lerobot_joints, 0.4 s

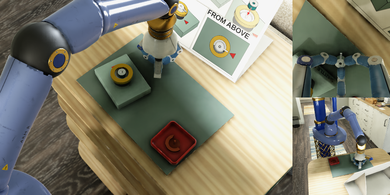R joints 0 55 -18 65 17 62 81, 646 -97 20, 0 0 -100, -16 -99 0, 18, tips 0 -19 132, 14 8 132, -15 8 132. Torso joints 485. Base. Camera 84 -344 933, 44 22 -87, 45 -89 0
{"j1.pos": -0.2, "j2.pos": 54.8, "j3.pos": -18.3, "j4.pos": 65.3, "j5.pos": 16.8, "j6.pos": 62.2, "j7.pos": 80.5, "grip.pos": 13, "thumb_x.pos": 0.0, "thumb_y.pos": -18.7, "thumb_z.pos": 132.4, "index_x.pos": 13.6, "index_y.pos": 7.9, "index_z.pos": 132.3, "middle_x.pos": -14.9, "middle_y.pos": 8.5, "middle_z.pos": 132.1, "t1.pos": 485.4, "forward.pos": 0.0, "left.pos": 0.0, "turn_left.pos": 0.0}

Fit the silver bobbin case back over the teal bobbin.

{"j1.pos": -2.1, "j2.pos": 46.3, "j3.pos": -17.0, "j4.pos": 73.9, "j5.pos": 13.8, "j6.pos": 61.7, "j7.pos": 72.2, "grip.pos": 2, "thumb_x.pos": 0.0, "thumb_y.pos": -8.7, "thumb_z.pos": 125.8, "index_x.pos": 0.0, "index_y.pos": 0.0, "index_z.pos": 121.9, "middle_x.pos": -0.5, "middle_y.pos": 0.6, "middle_z.pos": 121.7, "t1.pos": 485.5, "forward.pos": 0.0, "left.pos": 0.0, "turn_left.pos": 0.0}
